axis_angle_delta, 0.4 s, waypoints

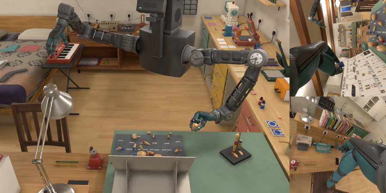R 478 -434 610, 0 0 -100, 100 0 0, 96, tips 15 -12 123, 21 106 124, 4 106 125, -13 107 122. L 308 357 245, 93 -11 -35, -5 91 -41, 6, tips 15 -33 125, 15 -62 126, 6 -45 64, -10 -42 57. Base. Camera 1477 747 1186, -73 -44 -52, -52 85 0

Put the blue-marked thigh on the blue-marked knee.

right thumb: 0.0 0.0 0.0
left position: -4.0 14.9 3.0; rotation: 0.66 -0.62 -0.42 18.6; gripper: 0.0; thumb: 0.0 -0.9 -0.3; index: 0.1 0.9 -0.2; middle: 0.0 0.0 0.0; ring: 0.0 0.1 0.1
base: 0.0 0.0 0.0
